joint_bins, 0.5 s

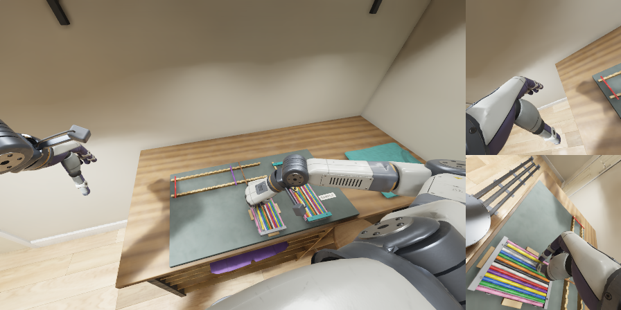R joints 17 76 -44 131 69 -48 -28, 360 -241 858, 11 -13 -98, 29 95 -10, 0, tips 15 37 125, 16 55 126, 7 43 72, -10 40 63, -21 40 57. L joints 89 55 -80 118 61 -82 64, 546 201 1069, 0 0 -100, -100 0 0, 96, tips 15 12 123, 21 -106 124, 4 -106 125, -13 -107 122, -28 -104 102. Torso joints 716. Base. Camera 123 -34 1429, 64 -30 -71, -42 -91 0

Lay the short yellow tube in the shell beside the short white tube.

133 124 127 122 143 121 111 0 127 128 128 128 128 128 128 128 128 128 128 128 128 128 128 128 128 128 128 128 128 128 255 128 128 128 128 128 128 128 128 128 128 128 128 128 128 128 128 128 128 128
